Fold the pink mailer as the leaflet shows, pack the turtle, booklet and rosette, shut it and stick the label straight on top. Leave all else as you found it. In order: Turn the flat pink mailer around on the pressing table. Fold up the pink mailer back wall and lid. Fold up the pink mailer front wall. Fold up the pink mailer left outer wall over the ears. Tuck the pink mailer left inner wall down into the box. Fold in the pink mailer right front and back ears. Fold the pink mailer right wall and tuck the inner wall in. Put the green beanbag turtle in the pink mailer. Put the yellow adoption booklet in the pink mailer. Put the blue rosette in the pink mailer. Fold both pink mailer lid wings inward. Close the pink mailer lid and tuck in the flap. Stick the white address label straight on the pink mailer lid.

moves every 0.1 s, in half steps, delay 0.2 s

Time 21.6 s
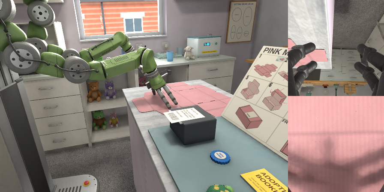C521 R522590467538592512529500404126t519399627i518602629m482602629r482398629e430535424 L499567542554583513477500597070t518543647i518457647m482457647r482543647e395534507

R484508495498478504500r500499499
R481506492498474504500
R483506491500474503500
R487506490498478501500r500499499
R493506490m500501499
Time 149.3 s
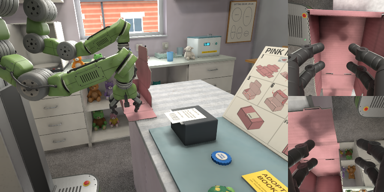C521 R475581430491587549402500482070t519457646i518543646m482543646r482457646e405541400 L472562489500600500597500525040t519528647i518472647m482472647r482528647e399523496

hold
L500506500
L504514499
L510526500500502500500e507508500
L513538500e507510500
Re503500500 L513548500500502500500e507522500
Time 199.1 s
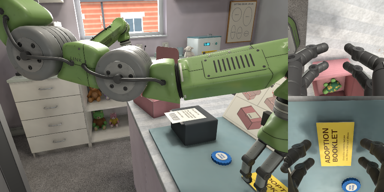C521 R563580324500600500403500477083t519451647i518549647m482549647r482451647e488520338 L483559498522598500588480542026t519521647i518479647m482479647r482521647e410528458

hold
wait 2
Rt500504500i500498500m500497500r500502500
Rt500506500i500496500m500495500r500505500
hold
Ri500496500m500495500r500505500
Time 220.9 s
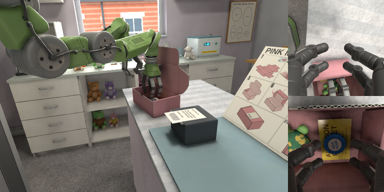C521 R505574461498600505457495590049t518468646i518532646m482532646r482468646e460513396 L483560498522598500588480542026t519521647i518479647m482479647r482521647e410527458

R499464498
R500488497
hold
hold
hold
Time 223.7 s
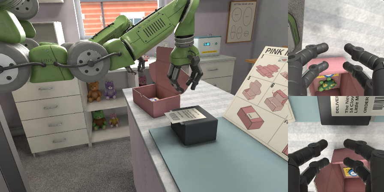C521 R538550406507598520405512471026t518479647i518521646m482521646r482479646e469515367 L489555501521598497587483546026t519521647i518479647m482479647r482521647e417521462

R501480557500488497500 L528468514493492500500
R479486559 L529470508493494500500
R469492559 L531474491496496501500
R470494556500500500500 L532480473
R474498545 L534488456
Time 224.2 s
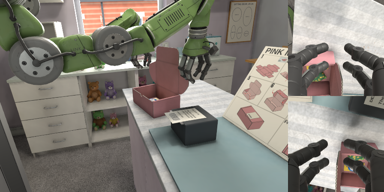C521 R543546419504598520411512457026t518479647i518521646m482521646r482479646e474510375 L497548504519598492585488552026t519521647i518479647m482479647r482521647e426512468

R479500536 L534494446
R487500523 L530496447
R491498512 L526498452
L521498464
R496500501 L514498472
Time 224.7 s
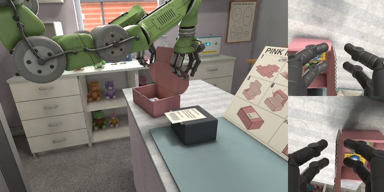C521 R538545429503598520411512457026t518479647i518521646m482521646r482479646e473509379 L506546493519598492584488552026t519521647i518479647m482479647r482521647e429511463

L506498485
Re505518504
hold
hold
R498498497500502500500t500503500i500498500m500498500r500502500 L498498497500498500500t500497500i500503500m500503500r500497500
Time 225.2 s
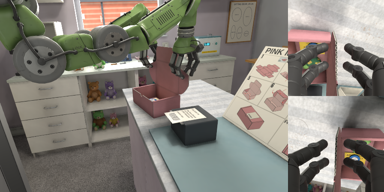C521 R538546430503598520411512457026t518479647i518521646m482521646r482479646e473510379 L509546488519598492584488552026t519521647i518479647m482479647r482521647e431511462

R496498495500504500500t500505500i500496500m500496500r500504500 L498498497500496500500t500495500i500505500m500505500r500495500
R495498496502508499500t500505500 L495498496499494498500r500495500
R493498498502510499500t500505500i500496500m500496500r500504500 L495498496499492498500t500495500i500505500m500505500r500495500
R493498498500510500500t500505500i500496500m500496500r500504500 L495498496500490500500t500495500i500505500m500505500r500495500
R495498496500510500500t500505500i500496500m500496500r500504500 L495498496500490500500t500495500i500505500m500505500r500495500
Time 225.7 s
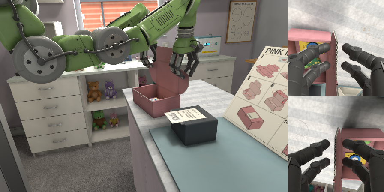C521 R537546429505598521409513460018t518484647i518518646m482518646r482482646e472511378 L508546488520598492583487555017t519516646i518483647m482483647r482517647e430511461

R495500496500512500500t500505500i500496500m500496500r500504500 L495500496500492500500t500495500i500505500m500505500r500495500
R494498495500512500500t500505500i500496500m500496500r500504500 L496500495500490500500t500495500i500505500m500505500r500495500
R490498497500518500500t500505500i500496501m500496501r500504501 L495498494500484500500t500495500i500505500m500505500r500495500
R488498497501526502500t500500499i500496500m500496500r500504500 L491498492498476501500t499500500i500505500m500501500r500495500
R485500497501536502500t500499500i500495500m500498500r500505500 L490498490498466501500t500499499i500502499m500503499r500498499
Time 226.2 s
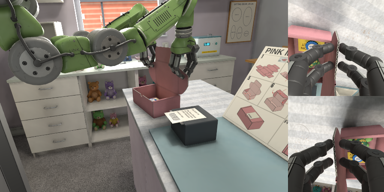C521 R536545429507598520405513470005t518491647i518512646m482512646r482488646e470511378 L508546487520598494577488562003t519509647i518490647m482489647r482510647e429511460

R485498497500542503500i500495500m500501500r500506500e488508501 L490500490497460502500t500492496i500509495m500511495r500491495e496506491
R484498499501548504500i500495500r500505500 L490500487497454502500t500485493i500516491m500519491r500484491
R483500501501552504500t500505498i500496498m500493498r500504498 L492498486494452502500t500482491i500520489m500524487r500480489
R481498502502554506500t500512494i500489493m500483493r500511493 L492496483494450502500m500523488
R481500505500554507500t500518491i500482489m500475488r500518489 L492498483494450502500
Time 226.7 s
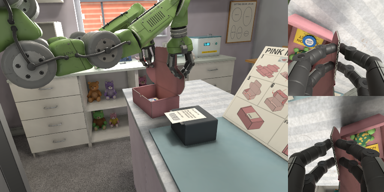C521 R533546428511598517401510505002t518488648i518506647m482513647r482495647e466513377 L506546485520598499553490584000t518509646i518495645m482491647r482505645e426512457

R482498506503554508500t500518491i500482490m500476488r500519489 L494498482493448500500
R482498506505554506500 L497498482493448500500m500521489
R483498508504554505500t500516492m500479489 L498498481494448499500
R483498511504554505500 L498500481496450498500
R483500511507554502500 L499500478495450496500
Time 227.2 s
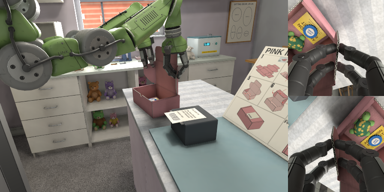C521 R529546429513598513414505551000t519491646i518504645m482509646r482495645e462510378 L504546482518598502510496599000t518508646i518495645m482492646r482505645e424510454

R481500512507554500500 L499500478496450495500
R481500512508554497500 L499500478497450492500
R480500513508552497500 L497500477498450491500
R477502510510546493500 L493502478500456487500
R476506505512538486500 L490506477504464482500
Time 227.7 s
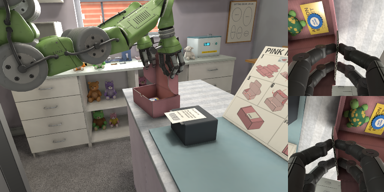C521 R526546432519598510447502585000t519491646i518504645m482508646r482495645e458510378 L504546478520598508466499594000t518508646i518495645m482493646r482506645e421510451

R472512499516522478500 L483512478509478476500
R468516491518508471500 L474516479514492469500
R465520487517500467500 L469520479517502467500
R466522485516496465500 L470522480519504465500
R470526487518496464500 L472526483519506465500
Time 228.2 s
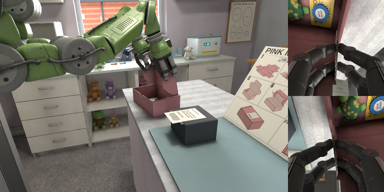C521 R520549431538591515468497595000t519491646i518504645m482508646r482494645e444520369 L500549474536591520445503584000t518508646i518495645m482493646r482506646e405520444

R473530488516494462500 L473530485519506465500
R473530488515494463500 L473532485521506464500
R476532488514492462500 L475532487523508465500
R479534489515492461500 L477534487523508465500
R480536490514494462500 L480536490522506466500
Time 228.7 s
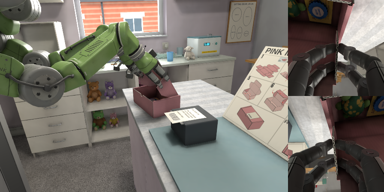C521 R515554428561575527465495594000t519491646i518504645m482508646r482494645e430531355 L495554471559575531449505586000t518508646i518495645m482493646r482507646e385530440

R483534491512494466500 L483534491520506470500
R485528494510494470500 L487528493519506475500
R490516497505496481500 L492516493512504486500
L496506495505502494500
R498502501
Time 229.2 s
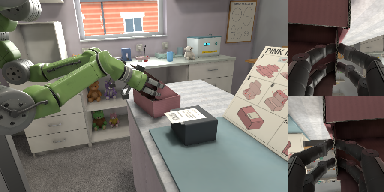C521 R511562426579549537459497591000t519491646i518505645m482507646r482494646e419539339 L490562470578549539454503589000t518508646i518494645m482493646r482507646e364537438

hold
Lt500488494i500515493m500514493r500485493
Lt500496498i500505498m500505498r500495498
Lt500501500i500499500m500499500r500501500
Lt500501500i500499500m500499500r500501500
Lt500501500i500498500m500498500r500501500
Lt500502500i500498500m500497500r500501500
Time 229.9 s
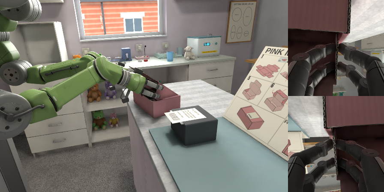C521 R511562426580547537459497591000t519491646i518505645m482507646r482494646e418539339 L490562469579547539454503589000t519509646i518494646m482493646r482508646e364537438

Lt500505500i500494500m500493500r500505500
Lt500512499i500488500m500488500r500512499
Lt500512499r500513499
Rt499515493i501482491r501522488 Lt500507500i500492501r500508500
Lt500500501i500496501r500502501
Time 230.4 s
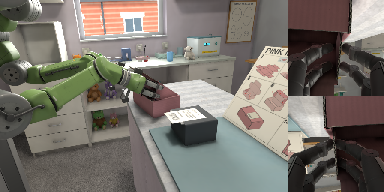C521 R510562426580547537459497591000t519492646i518505645m482507646r482494646e419539339 L490562469579547539455503589022t519521646i518483646m482482646r482519646e364538438

hold
L497498500t500498500
L486494495499502506500i500499500
Re500498500 L473488491497502512500e487500500
L459478483495504519500
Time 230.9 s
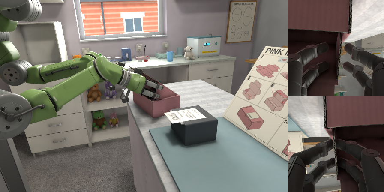C521 R510562426580547537459497591000t518492646i518505645m482508646r482494645e419539339 L489562469579548538455503589025t519521647i518480647m482479646r482521647e363537438

L451472475493504523500
L453466458491504524500
L461460442490502523500
L469454430490502520500
L477450427492500519500
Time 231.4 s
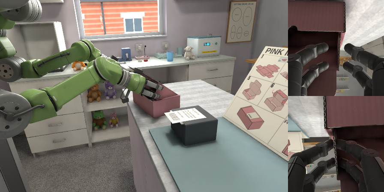C521 R510562426580547537459497591000t518492646i518505645m482508646r482494645e419539339 L478555460570564533457500591026t519521646i518479647m482479646r482521647e359532439

L492440433492500519500
L505432444490500520500
L518430454489500521500
L525432461489500521500
L537446469490500523500
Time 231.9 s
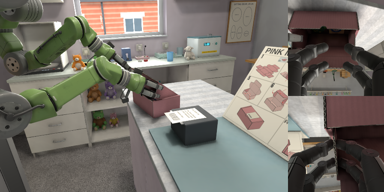C521 R510562426580547537459497591000t518492646i518505645m482508646r482494645e419539339 L475542446559576528458500591026t519521646i518479647m482479646r482521647e368528443

L547464482490500523500
L546492498492500519500
L538516506493500513500
L527534509494502509500
L520538510495502506500
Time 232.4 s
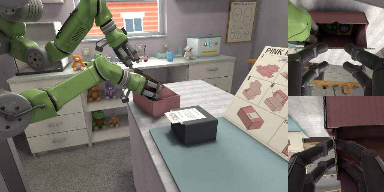C521 R511562426580548537459497591000t518492646i518505645m482508646r482494645e419539338 L486535441543588521457500590026t519521646i518479647m482479646r482521647e396523438

Ri501482490m501480489r501521489 L510534507496500505500
L505522504498500504500
L501510502
Ri501481490m501480489r501521488 L500502500
hold
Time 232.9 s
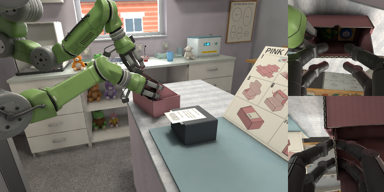C521 R511562426580547537459497591000t518492646i518505645m482508646r482494645e419539338 L489542442539590518458500591026t519521646i518479647m482479646r482521647e399524438

hold
Rt500507497i500490496m500489495r500511495
Rt500499500i500499500m500499500r500500501
Ri500501500m500501500r500499500
Rt500499500i500501500m500501500r500499500
Rt500499499i500502499m500502499r500498499
Rt500498499i500502499m500502499r500498499
Rt500496500i500504500m500504500r500496500
Rt500497500m500503500
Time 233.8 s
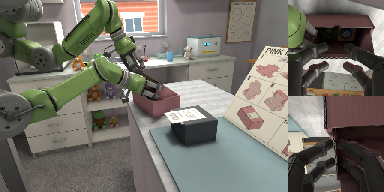C521 R511562426580547537459497591003t519489646i518508645m482511646r482492645e418539338 L489542442539590518458500591026t519521646i518479647m482479646r482521647e399525438

Rt500498501i500504501r500496501
Ri500503501
R493496498498500501500i500503501r500497501
R484490492496498505500m500501501 Lm500499501
R469484483491498512500
